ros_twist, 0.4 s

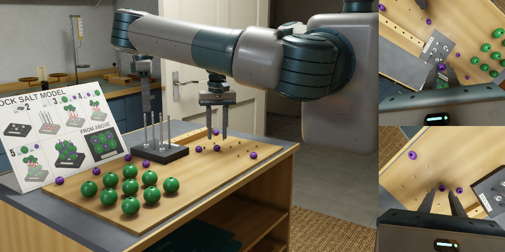R 566 -186 73, 0 0 -100, 71 71 0, 44. L 723 12 198, -1 0 -100, -66 75 1, 26. Base. Camera -219 942 502, 61 -75 -27, -78 -63 -2

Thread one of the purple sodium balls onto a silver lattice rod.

right_twist: {linear: {x: 0.000, y: -0.001, z: 0.000}, angular: {x: 0.00, y: 0.00, z: 0.00}}
right_gripper: {position: 0.044}
left_twist: {linear: {x: 0.029, y: -0.021, z: 0.001}, angular: {x: 0.01, y: 0.02, z: 0.05}}
left_gripper: {position: 0.021}
cmd_vel: {linear: {x: 0.000, y: 0.000}, angular: {z: 0.000}}
